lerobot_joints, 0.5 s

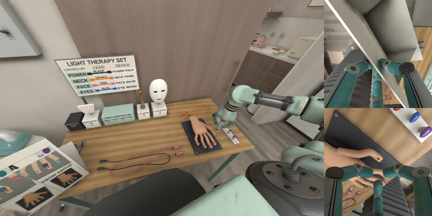R joints 57 91 -71 110 115 -89 -134, 338 -507 971, 3 6 -100, -100 3 -3, 21, tips 0 -19 133, 16 10 133, -16 9 133. L joints 108 81 -84 120 -130 138 8, 345 425 1166, 4 1 -100, 94 34 4, 0, tips 0 9 145, 5 -4 146, -5 -4 146. Torso joints 449. Base. Head -23 42. Camera 100 -33 1491, 68 -30 -67, -40 -92 0
{"right_j1.pos": 57.4, "right_j2.pos": 91.1, "right_j3.pos": -70.6, "right_j4.pos": 109.8, "right_j5.pos": 114.9, "right_j6.pos": -88.7, "right_j7.pos": -133.9, "right_grip.pos": 15, "right_thumb_x.pos": 0.0, "right_thumb_y.pos": -18.6, "right_thumb_z.pos": 132.5, "right_index_x.pos": 16.3, "right_index_y.pos": 9.6, "right_index_z.pos": 132.6, "right_middle_x.pos": -15.9, "right_middle_y.pos": 9.1, "right_middle_z.pos": 132.8, "left_j1.pos": 108.2, "left_j2.pos": 81.3, "left_j3.pos": -83.6, "left_j4.pos": 120.1, "left_j5.pos": -129.6, "left_j6.pos": 138.4, "left_j7.pos": 8.0, "left_grip.pos": 0, "left_thumb_x.pos": 0.0, "left_thumb_y.pos": 8.8, "left_thumb_z.pos": 145.4, "left_index_x.pos": 4.8, "left_index_y.pos": -4.3, "left_index_z.pos": 145.6, "left_middle_x.pos": -4.9, "left_middle_y.pos": -4.4, "left_middle_z.pos": 145.7, "t1.pos": 448.8, "forward.pos": 0.0, "left.pos": 0.0, "turn_left.pos": 0.0, "pan.pos": -23.5, "tilt.pos": 42.1}

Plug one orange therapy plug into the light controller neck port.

{"right_j1.pos": 57.4, "right_j2.pos": 91.1, "right_j3.pos": -70.6, "right_j4.pos": 109.9, "right_j5.pos": 114.8, "right_j6.pos": -88.7, "right_j7.pos": -133.8, "right_grip.pos": 15, "right_thumb_x.pos": 0.0, "right_thumb_y.pos": -18.6, "right_thumb_z.pos": 132.6, "right_index_x.pos": 16.1, "right_index_y.pos": 10.1, "right_index_z.pos": 132.6, "right_middle_x.pos": -16.6, "right_middle_y.pos": 9.4, "right_middle_z.pos": 132.8, "left_j1.pos": 108.3, "left_j2.pos": 81.3, "left_j3.pos": -83.6, "left_j4.pos": 120.1, "left_j5.pos": -129.7, "left_j6.pos": 138.5, "left_j7.pos": 7.9, "left_grip.pos": 21, "left_thumb_x.pos": 0.0, "left_thumb_y.pos": -14.9, "left_thumb_z.pos": 129.7, "left_index_x.pos": -23.1, "left_index_y.pos": 13.5, "left_index_z.pos": 119.7, "left_middle_x.pos": 23.1, "left_middle_y.pos": 13.5, "left_middle_z.pos": 119.8, "t1.pos": 448.9, "forward.pos": -1.9, "left.pos": -33.3, "turn_left.pos": 14.8, "pan.pos": -23.5, "tilt.pos": 42.1}
